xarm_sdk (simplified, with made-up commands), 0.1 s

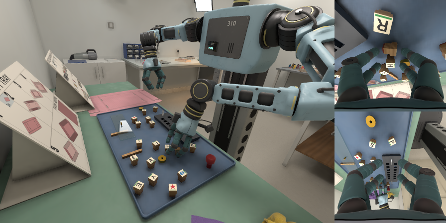R 334 -180 152, 0 34 -94, -100 0 0, 30, tips 19 -23 131, 19 23 131, -19 23 131, -19 -23 131. L 419 134 34, 30 -17 -94, 50 87 0, 42, tips 18 29 131, 19 -29 131, -19 -29 131, -19 29 131. Base. Camera 671 471 374, -49 -75 -44, -85 52 6
right.set_servo_cartesian([333.6, -179.7, 152.0, 179.8, 20.0, -90.1])
right.set_gripper_position(225)
right.move_thumb(18.6, -22.9, 131.3)
right.move_index(18.6, 22.8, 130.9)
right.move_middle(-18.6, 23.4, 131.4)
right.move_ring(-18.6, -22.8, 130.9)
left.set_servo_cartesian([419.0, 134.3, 33.9, 179.7, 20.2, 149.9])
left.set_gripper_position(316)
left.move_thumb(18.5, 28.7, 131.2)
left.move_index(18.6, -29.0, 130.7)
left.move_middle(-18.6, -28.8, 131.2)
left.move_ring(-18.6, 29.1, 131.5)
base.move(0.0, 0.0, 0.0)

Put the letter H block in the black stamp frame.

right.set_servo_cartesian([333.4, -179.5, 152.1, 179.8, 20.0, -90.1])
right.set_gripper_position(227)
right.move_thumb(18.6, -23.1, 131.3)
right.move_index(18.6, 23.5, 131.4)
right.move_middle(-18.6, 23.3, 131.4)
right.move_ring(-18.6, -22.6, 130.9)
left.set_servo_cartesian([419.1, 134.7, 61.2, 179.7, 20.1, 149.9])
left.set_gripper_position(318)
left.move_thumb(18.5, 29.2, 130.6)
left.move_index(18.6, -29.3, 130.7)
left.move_middle(-18.6, -28.8, 130.4)
left.move_ring(-18.6, 29.0, 131.6)
base.move(-0.1, -0.1, 0.0)
